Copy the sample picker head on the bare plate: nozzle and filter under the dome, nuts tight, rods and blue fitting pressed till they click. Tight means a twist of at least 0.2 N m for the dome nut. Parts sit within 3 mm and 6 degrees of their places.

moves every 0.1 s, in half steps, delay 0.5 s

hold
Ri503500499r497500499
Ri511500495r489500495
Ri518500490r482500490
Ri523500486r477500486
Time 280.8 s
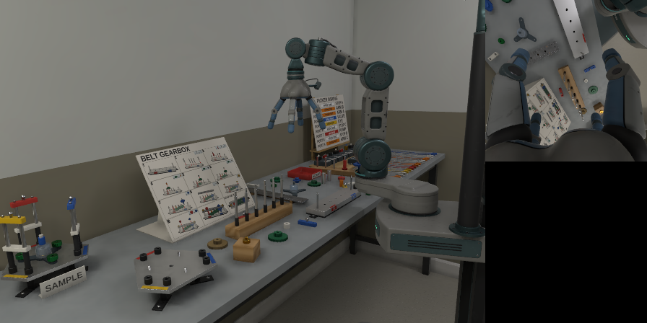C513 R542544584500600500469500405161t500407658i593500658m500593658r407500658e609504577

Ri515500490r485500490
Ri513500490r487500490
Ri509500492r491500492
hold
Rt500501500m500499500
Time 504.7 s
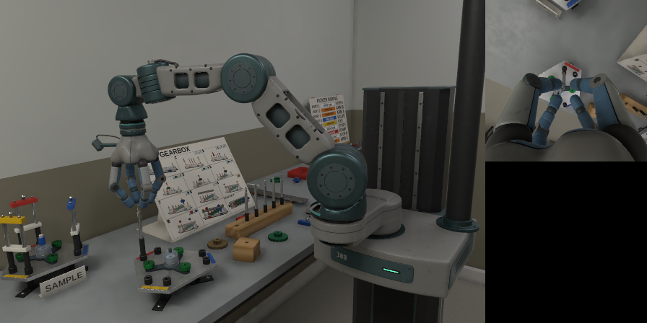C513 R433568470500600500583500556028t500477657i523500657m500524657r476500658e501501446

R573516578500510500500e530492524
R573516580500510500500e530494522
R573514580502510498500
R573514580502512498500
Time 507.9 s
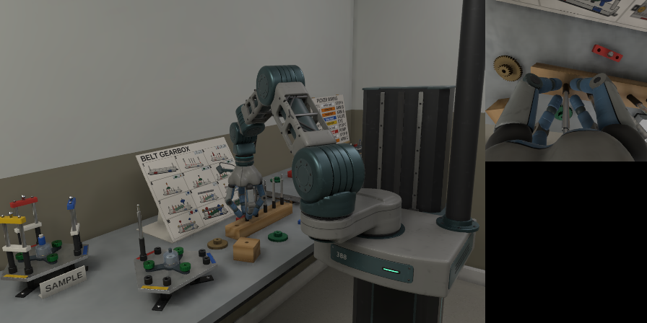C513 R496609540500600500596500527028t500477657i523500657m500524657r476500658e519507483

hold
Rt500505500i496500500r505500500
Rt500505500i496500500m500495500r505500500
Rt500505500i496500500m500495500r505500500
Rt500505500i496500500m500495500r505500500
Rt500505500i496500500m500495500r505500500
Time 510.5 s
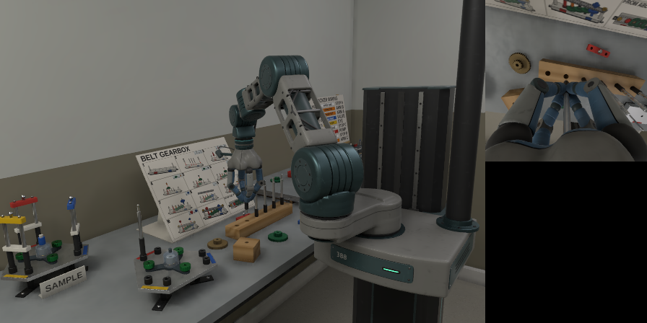C513 R495590540500600501596500527006t500488657i513500657m500513657r488500657e521499476

R427500422
R427500422500502500500
R426500424500502500500t500524484i465500473m500464473r537500471
R427500422498502500500t500521487i469500477m500468477r533500475
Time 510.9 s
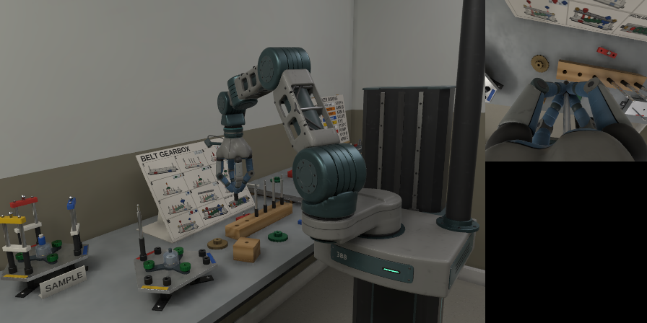C513 R484584528500600500597500526006t500488656i513500657m500513657r488500657e519497468

R427500422498502502500t500524485i465500473m500464473r537500471
R427500422500502502500t500523485i466500474m500465474r536500472
R427500422500502500500i465500472m500464473r537500470
R428500424500502500500t500526482i462500468m500461469r540500466
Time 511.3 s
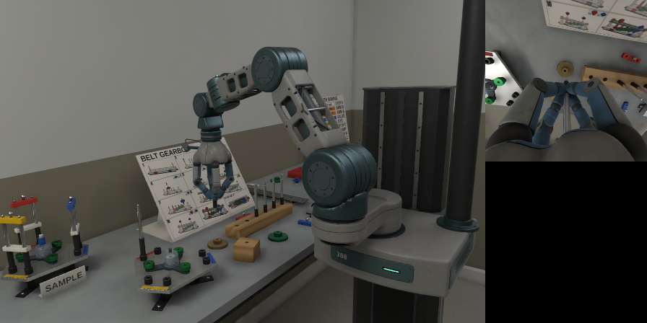C513 R469584511500600500597500524006t500488656i513500657m500513657r488500657e515498460

R430502426t500524484i465500472m500464473r537500470
R441508430498502500500t500523485i466500474m500465474r536500472
R457520444t500519488i471500478m500470479r531500477
R474528464500502502500t500521487i469500476m500468477r533500475
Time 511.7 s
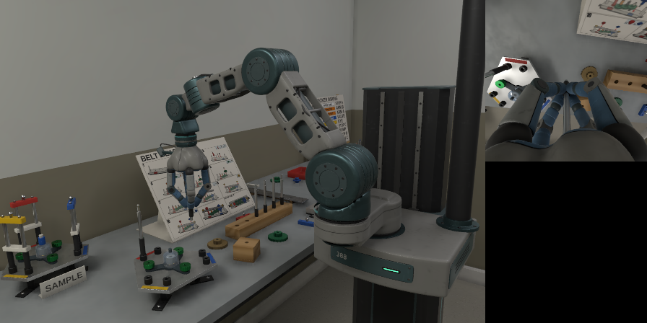C513 R453584495500600500597500523006t500488657i513500657m500513657r488500657e509499454

R489528481t500520487i469500477m500469478
R499520492t500519488i470500479m500470479r531500477
R500510500
hold
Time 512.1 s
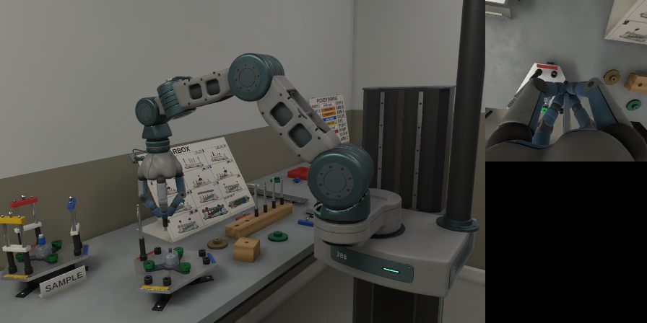C513 R440585479501600500598499521006t500488656i513500657m500513657r488500657e502503450

hold
R500504500
R500508500
R502514500
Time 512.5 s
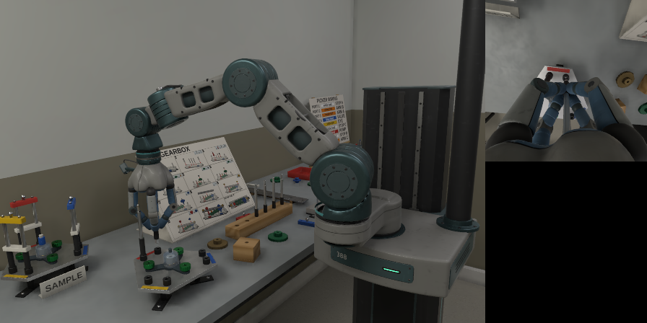C513 R437590475500600500598500521006t500488656i513500656m500513657r488500657e501504449

R502518500
R500518498e498514498
R498516498
R500514500
